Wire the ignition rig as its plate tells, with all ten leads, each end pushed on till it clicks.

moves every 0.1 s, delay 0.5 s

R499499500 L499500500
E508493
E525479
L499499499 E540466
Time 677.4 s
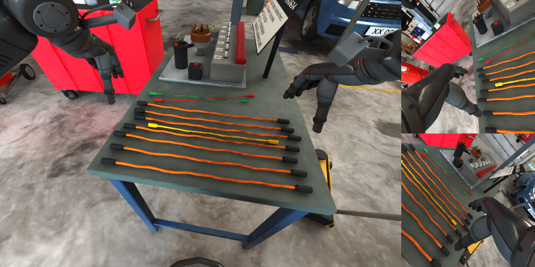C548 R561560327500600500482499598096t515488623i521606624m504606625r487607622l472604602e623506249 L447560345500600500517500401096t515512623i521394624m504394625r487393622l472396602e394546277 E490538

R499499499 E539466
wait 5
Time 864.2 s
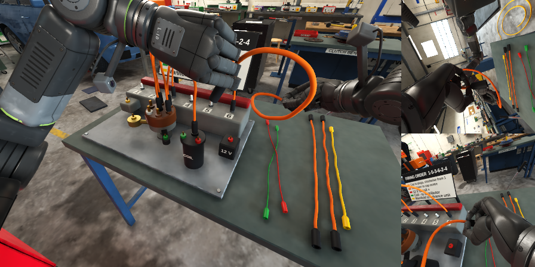C540 R553554350434562542554500584000t518538608i519553609m507545562r490543556l478542551e623570269 L514526320578544545449500586000t518464606i520446608m507454562r490457556l478458550e415554298 E500530

hold
hold
B501503499
B503512497
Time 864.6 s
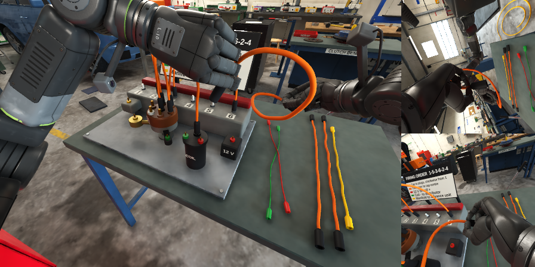C540 R553554350434562542554500584000t518538608i519553609m507545562r490543556l478542551e624570269 L514526320578544545449500586000t518464606i520446608m507454562r490457556l478458550e415554298 E500530

B506525494
B509539492
Rt502518488i504483487 B511549490
B513558488
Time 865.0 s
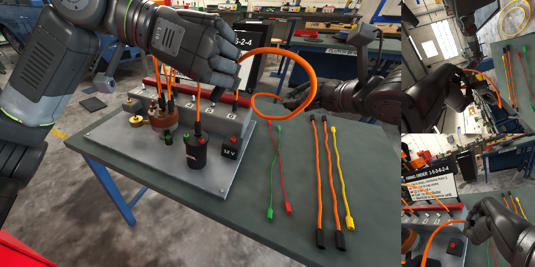C539 R553554350434562542554500584000t518538608i519553609m507545562r490543556l478542551e624570269 L514526320578544545449500586000t518464606i520446608m507454562r490457556l478458550e415554298 E500530

Rt502515490i504485489 B514562486
B514562486
B514560487
B512553488
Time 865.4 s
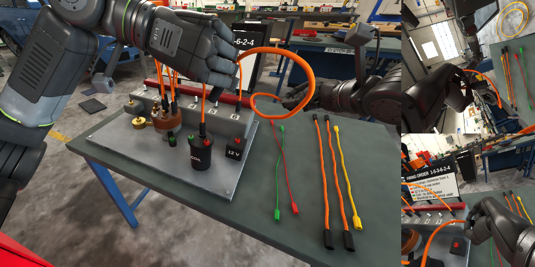C539 R552554350433562542553500584000t518538608i519553609m507545562r490543556l478542551e619570270 L513526320577544545449500586000t518464606i520446608m507454562r490457556l478458550e410554299 E500530

B510544490
B507532493
B504518496
hold
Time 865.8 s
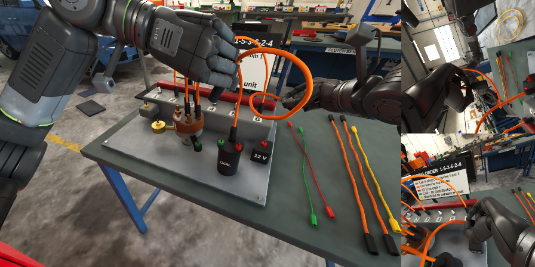C540 R553554350434562542554500584000t518538608i519553609m507545562r490543556l478542551e621570269 L514526320578544545449500586000t518464606i520446608m507454562r490457556l478458550e413554299 E500530

hold
hold
Rt501514491i503486490m500500501
hold
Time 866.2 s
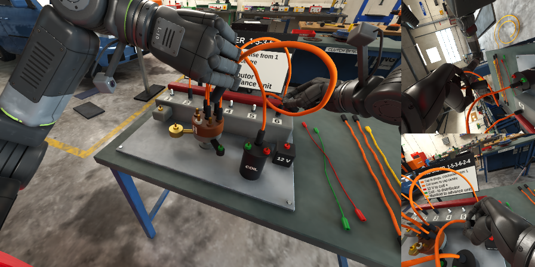C540 R554553350434562542554500584000t518538608i519553609m507545562r490543556l478542551e625570268 L515526320578543545449501586000t518464606i520446608m507454562r490457556l478458550e416554298 E500530

hold
Rt501515490i503485489
Rt501514491i503486490
Rt501511493i502489492r500499501
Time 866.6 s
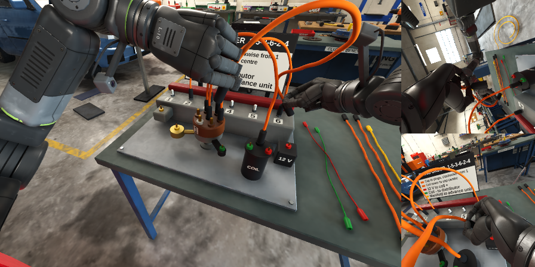C539 R553554350433561542554500584000t518538608i519553609m507545562r490543556l478542551e623570269 L514526320578544545449500586000t518464606i520446608m507454562r490457556l478458550e414554298 E500530

Rt500507496i501492495m500499502r500499502l501499502
Rt501508495m500499503r500499503
Ri502491494m500499503l501499502
Rt501509495
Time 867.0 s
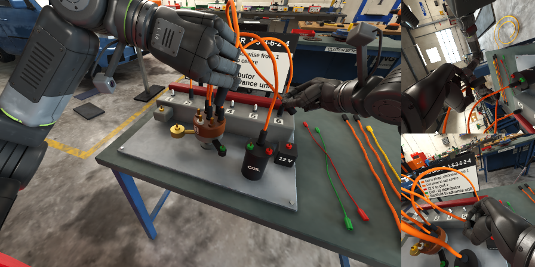C540 R553554350434562542554500584000t518538608i519553610m507545563r490543556l478542551e624570269 L514526320578544545449501586000t518464606i520446608m507454562r490457556l478458550e415554298 E500530

Rt501510494i502490493
Rt501511494i502489493
Rt501511493i502489492
Rt500512493i501488492m500500499r500500499
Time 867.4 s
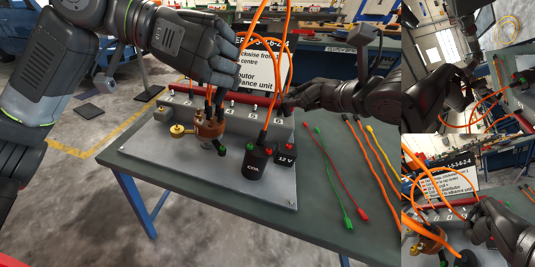C540 R553554350434562542554500584000t518537608i519553609m507544565r490542558l479541552e624570269 L514526320578544545449500586000t518464606i520446608m507454562r490457556l478458550e415554298 E500530

Ri501488491
Rt501513492i502487491l500500499
Rt501514492m500501499
Rt501514491i502486490r499500499
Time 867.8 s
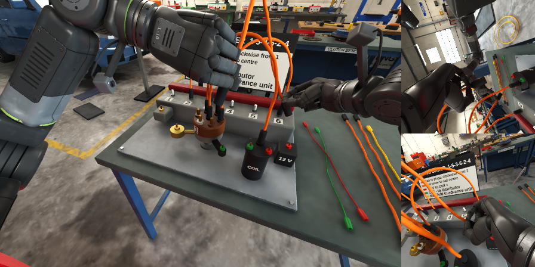C540 R553554350434562542554500584000t519538608i520553609m507544566r490542559l479541553e624570269 L514526320578544545449500586000t518464606i520446608m507454562r490457556l478458550e415554298 E500530

Rt501515491l500501499
Rt501515490i502485489m500500499r500501499
Rt502516490r500501499
Rt502517489i503484488m500500499r500501499
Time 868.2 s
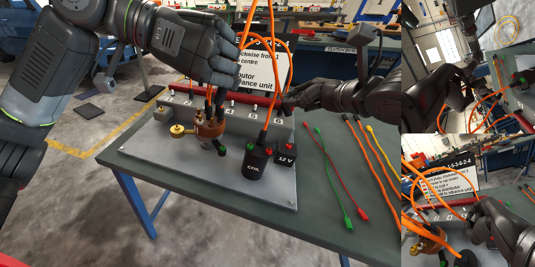C540 R553554350434562542554500584000t518538608i520553609m507544565r490542558l479541553e624570269 L514526320578544545449500586000t518464606i520446608m507454562r490457556l478458550e415554298 E500530

Rm500500499
Rt502518488i504483487r500500499
hold
Rt502515490i504485489
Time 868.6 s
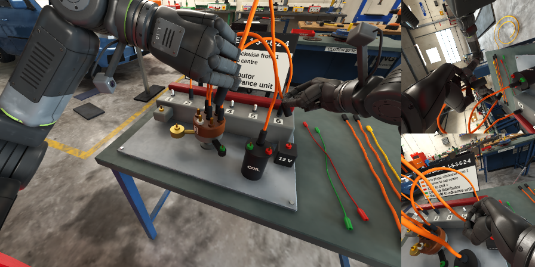C540 R553554350434562542554500584000t518538608i519553609m507545564r490543557l478542552e624570269 L514526320578544545449500586000t518464606i520446608m507454562r490457556l478458550e415554298 E500530

Rt501512492i503488491
Rt501509495i502491494m500500501r500500501l500500501e505489496
Rt500506497i501493496m500499503r500499502l501499502e510479491
Rm500499504r500499503l501499503e511474489
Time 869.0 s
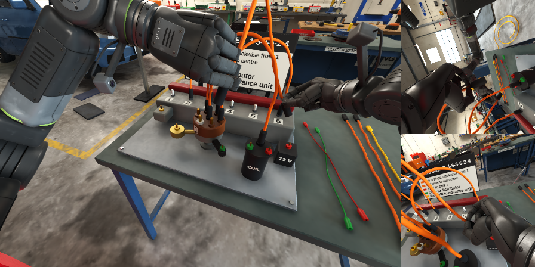C540 R553554350434562542554500584000t518538608i519553609m507545563r490543556l478542551e624570269 L514526320578544545449500586000t518464606i520446608m507454562r490457556l478458550e415554298 E500530

Rt501507496i502493495r500499503e509476490
R499498499t501508495i502492494e507477491
Ri502491494e505478492
Rt500509495e504480493
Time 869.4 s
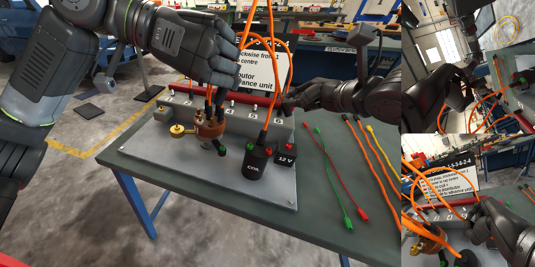C540 R553554350434562542554500584000t518538608i519553609m507545564r490543557l478542552e626565267 L514526320578544545449501586000t518464606i520446608m507454562r490457556l478458550e415554298 E500530

Rt500510494i501490493r500500499e504479492
Rl500500499e503481493
Rt500511494i501489493m500500499e502482494
Rt501512493i502489492r500500499e501483495
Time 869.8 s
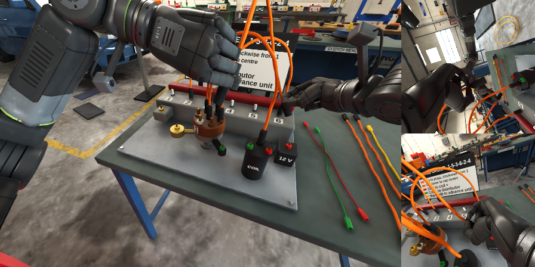C540 R553554350434562542554500584000t518537608i520553609m507544567r490542560l479541554e629556263 L514526320578544545449500586000t518464606i520446608m507454562r490457556l478458550e415554298 E500530

Ri502488492m500501498e501481494
R499497499t501513492i502487491r500501499l500500499e501481495
Rr500501498l500501499e500484495 Le500501500
Rt501514491i503486490m500500499l500501499
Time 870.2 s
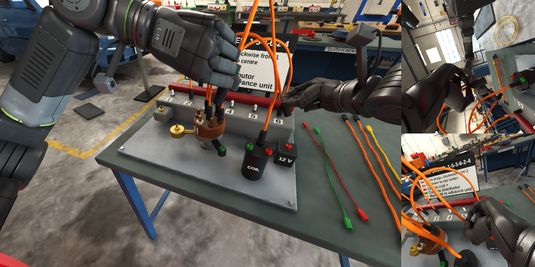C539 R553554350434562542554500584000t518537608i519553609m507544567r490542560l479541554e630548260 L514526320578544545449500586000t518464606i520446608m507454562r490457556l478458550e415554298 E500530

Rt501515491l500501499
Ri503485489m500500498
Rr500500499l500500499
hold
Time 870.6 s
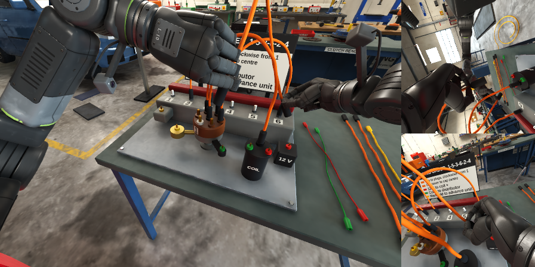C539 R553554350434562542554500584000t518538608i519553609m507545565r490542559l478541553e630541258 L514526320578544545449500586000t518464606i520446608m507454562r490457556l478458550e415554298 E500530

hold
R497500505502500502500 L497502504501500499500
R494502513504499505500 L495506512502499497500
R489505527506499510500 L491514525503498495500
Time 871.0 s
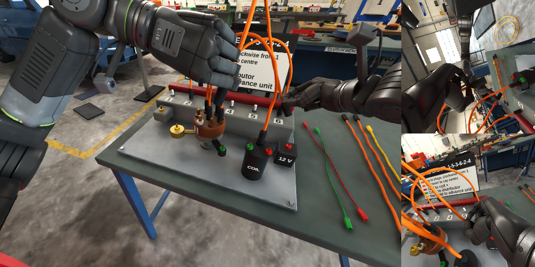C539 R553554350434562542553500584000t518538608i519553609m507545564r490543557l478542552e630540257 L514526320578544545449501586000t518464606i520446608m507454562r490457556l478458550e415554298 E500530

R485507539508498514500r499501499 L487519535504498493500
R482509549511498517500t502517489i504484488e486515529 L484525544505498492500
R480510554513497519500t502519487i504482486 L483527548506497491500
R479510555513497520500t503521485i505480484 L485525544506497492500t501485491i502515490e501523496
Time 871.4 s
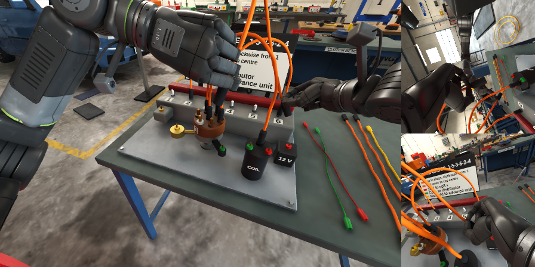C539 R553554352432560543553500585000t518538608i519553609m507545563r490542556l478542551e630541259 L514527321578543546449500586000t518464606i520446608m507454562r490457556l478458550e415556298 E500530

R479511553512497520500 L487520537505498493500t501485492e503517497
R479511546510498517500t503522484i505480483r500500501 L490513526504498495500t501484490i502516489e504511499
R480513537507499513500i505479483m500500501r500499501l501500501 L494509515502499497500t501486492i502514491e503508500
R480513527505500508500t503523484i505479482e469541522 L497503506501499498500
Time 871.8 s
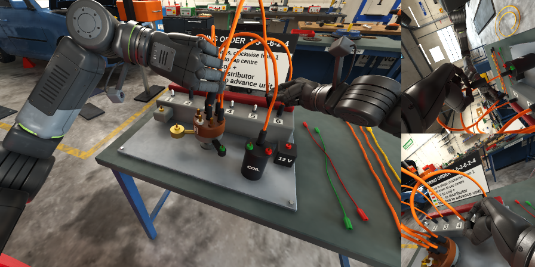C540 R546557369421540546551500586000t518538608i519553609m507545563r490543556l478542551e624547270 L509535337580532550447500585000t518464606i520446608m507454562r490457556l478458550e414567297 E500530

R482513517502500504500t503523483e474531515
R486509509t503524483i505478481e481519510
R490505505t503522484i505479482e487510507
R494503503t502518487i504482486m500500498r500501498l500500499e492505505
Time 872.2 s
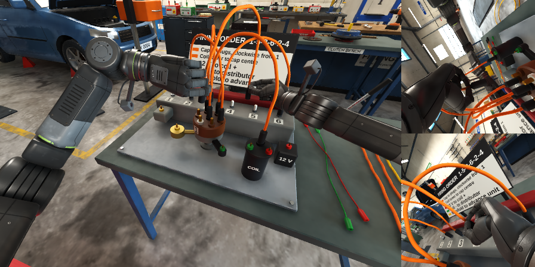C540 R537561389412512546546500589000t518538607i519553609m507545563r490543556l478542551e612563283 L504542351581521554444500583000t518464606i519446608m507454562r490457556l478458550e415573296 E500530

Rt501515490i503485489e496502503
hold
hold
hold
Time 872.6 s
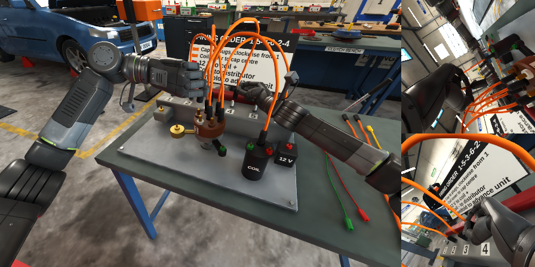C540 R530565396411506545545500589000t518538608i519553609m507545564r490542557l478542552e605572287 L504543352581520555444500583000t518464606i520446608m507454562r490457556l478458550e415573295 E500530

hold
R500501498497500498500m500500501
R501503497494500497500
R502504498495500497500t502517489i504484488
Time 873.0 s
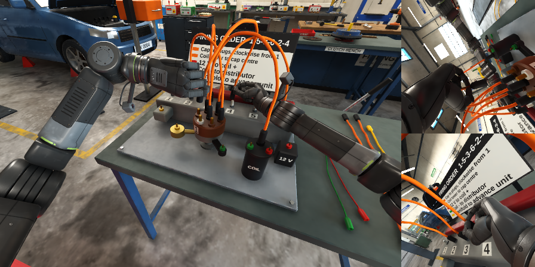C540 R529566396411506546546500589000t518538608i519553610m507545562r490543555l478542551e604572288 L504543352581520555444500583000t518464606i520446608m507454562r490457556l478458550e415573295 E500530

R501504498t502519487i504482486
R501505498t503522485i505480483
R501506499500501501500t504524482i506478481
R501506499t504526480i506476478
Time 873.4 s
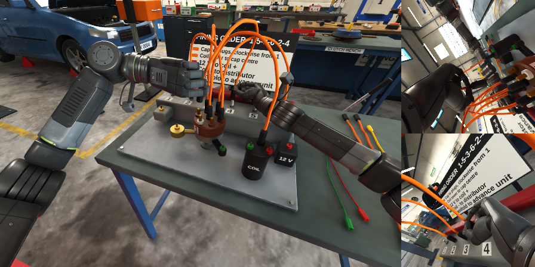C540 R529567396411509545546502589000t518538608i519553610m507545562r490543555l478542551e605569288 L504543352581520555444500583000t518464606i520446608m507454562r490457556l478458550e415573295 E500530

Rt505528477i507474475
hold
hold
hold
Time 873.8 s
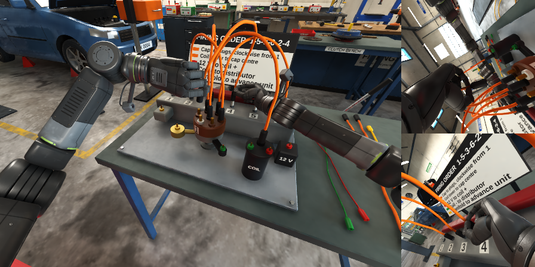C540 R530568396411513545545503589000t518538608i519553609m507545563r490543555l478542551e606567288 L504543352581520555444500583000t518464606i520446608m507454562r490457556l478458550e416573296 E500530

R502501499
R502498499e500501500
R501498498
R500498497
